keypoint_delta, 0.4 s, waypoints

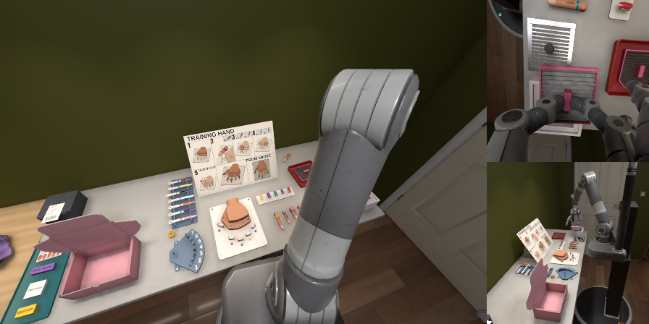R 432 596 458, -2 100 -1, -36 0 93, 6, tips 0 -16 175, 30 95 176, 0 13 178, -30 95 176. Base. Head -11 46. Camera 1602, 0 72 69, 100 0 0

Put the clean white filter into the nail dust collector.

R574536504500500507506500496t500514494i500500500m500478490r500500500 B500500500
